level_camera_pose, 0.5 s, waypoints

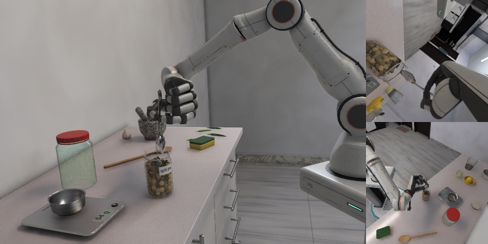R -83 197 895, -59 11 -80, 80 19 -56, 0, tips 25 56 154, 27 73 155, 9 64 89, -15 61 79, -31 59 73. Camera 430, -1 23 97, 100 6 0
R479549474441511420580519444000t500500500i500500500m500500500r500500500l500500500

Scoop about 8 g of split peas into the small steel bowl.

R478558475442510419581518444000t504514493i502488493r501500500l501500500
